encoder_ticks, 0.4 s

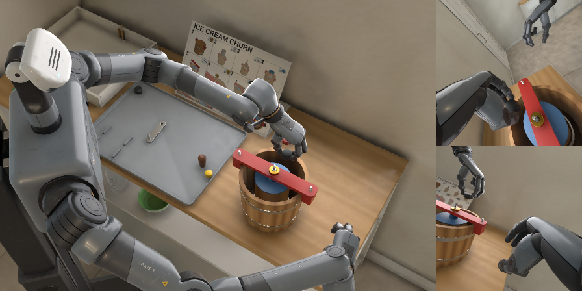R joints 42 41 -26 54 110 -58 -54, 694 -236 243, 5 49 -87, 68 62 38, 39, tips 17 19 124, 26 75 125, 6 75 124, -13 40 67. L joints 49 36 -50 92 48 -62 20, 652 44 295, 0 2 -100, -80 60 1, 25, tips 17 -24 123, 25 -66 125, 6 -65 124, -14 -43 56. Torso joints 845. Base. Camera 260 -834 1572, 13 59 -79, 97 -23 -2
2526,2517,1755,2668,3295,1384,1436,39,17,19,124,26,75,125,6,75,124,-13,40,67,2606,2462,1478,3097,2597,1344,2270,25,17,-24,123,25,-66,125,6,-65,124,-14,-43,56,845,0,0,2048

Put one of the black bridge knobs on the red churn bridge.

2524,2519,1754,2675,3295,1386,1440,39,17,19,124,26,75,125,6,75,124,-13,40,67,2735,2274,1430,2788,2702,1431,2068,10,18,-33,121,25,-62,124,6,-59,122,-13,-42,57,845,0,0,2048
